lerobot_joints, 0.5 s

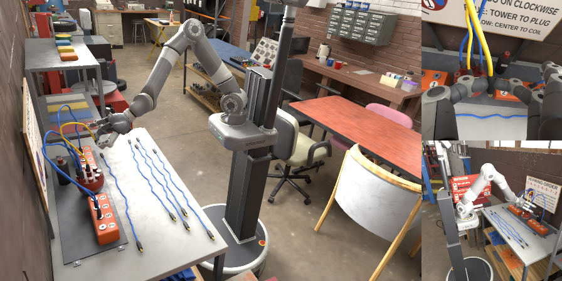R joints 43 33 47 122 34 -28 44, 731 -9 221, 81 4 -58, 12 -99 10, 8, tips 0 -18 157, 30 99 175, 0 13 159, -30 99 175. Torso joints 845. Base. Camera 765 1181 904, -39 -77 -50, -91 41 7
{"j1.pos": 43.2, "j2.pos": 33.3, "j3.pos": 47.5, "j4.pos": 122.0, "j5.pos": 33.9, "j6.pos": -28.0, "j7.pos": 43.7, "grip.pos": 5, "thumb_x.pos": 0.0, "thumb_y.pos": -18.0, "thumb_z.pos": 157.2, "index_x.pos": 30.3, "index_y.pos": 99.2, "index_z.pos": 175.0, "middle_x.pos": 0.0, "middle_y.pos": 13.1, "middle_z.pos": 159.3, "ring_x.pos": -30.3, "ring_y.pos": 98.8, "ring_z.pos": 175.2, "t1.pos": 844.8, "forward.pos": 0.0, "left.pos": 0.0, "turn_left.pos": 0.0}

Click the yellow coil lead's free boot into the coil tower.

{"j1.pos": 57.1, "j2.pos": 51.6, "j3.pos": 54.6, "j4.pos": 117.5, "j5.pos": 6.0, "j6.pos": -36.2, "j7.pos": 54.7, "grip.pos": 0, "thumb_x.pos": 0.0, "thumb_y.pos": -3.9, "thumb_z.pos": 149.6, "index_x.pos": 30.3, "index_y.pos": 99.1, "index_z.pos": 175.1, "middle_x.pos": 0.0, "middle_y.pos": -10.0, "middle_z.pos": 145.0, "ring_x.pos": -30.3, "ring_y.pos": 98.7, "ring_z.pos": 175.3, "t1.pos": 844.2, "forward.pos": 0.0, "left.pos": 0.0, "turn_left.pos": 0.0}
